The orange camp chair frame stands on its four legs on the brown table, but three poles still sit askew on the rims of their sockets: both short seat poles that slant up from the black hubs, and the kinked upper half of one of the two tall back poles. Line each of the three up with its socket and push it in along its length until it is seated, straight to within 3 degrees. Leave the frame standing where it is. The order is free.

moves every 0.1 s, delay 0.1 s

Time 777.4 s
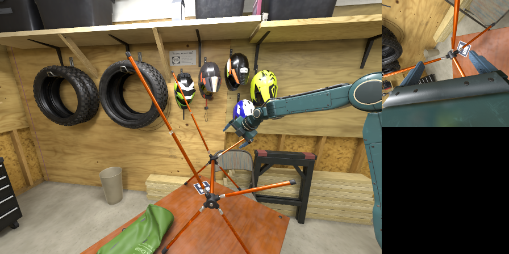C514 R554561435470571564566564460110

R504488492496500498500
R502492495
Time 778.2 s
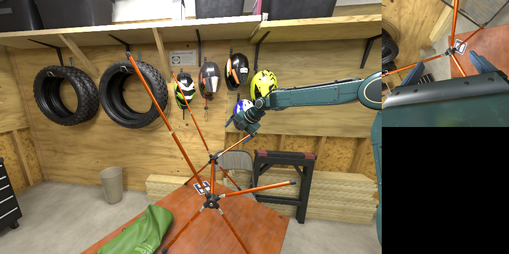C514 R555555432472575560567560457110

hold
hold
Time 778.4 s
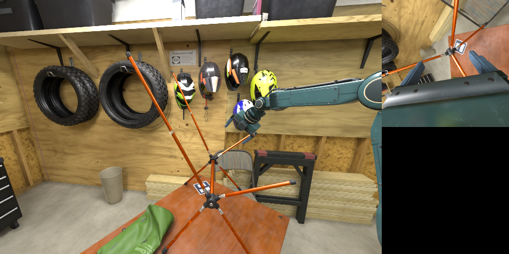C514 R555555432472575560567560457110

hold
hold
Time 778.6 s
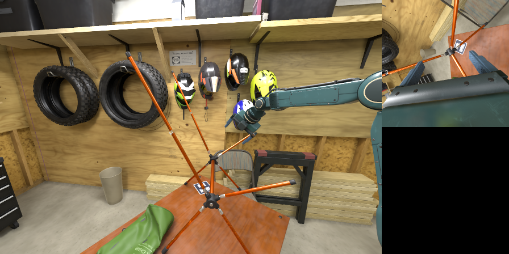C514 R555555432472575560567560457110

done
